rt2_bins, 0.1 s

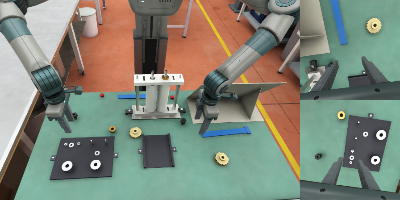R 626 -395 920, -1 0 -100, 100 0 -1, 46. L 625 176 888, 0 0 -100, 100 0 0, 72. Base. Camera 1111 -111 1602, -67 7 -74, 7 100 4

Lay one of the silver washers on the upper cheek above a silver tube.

0 129 124 113 128 128 128 162 128 128 128 128 128 128 112 128 128 128
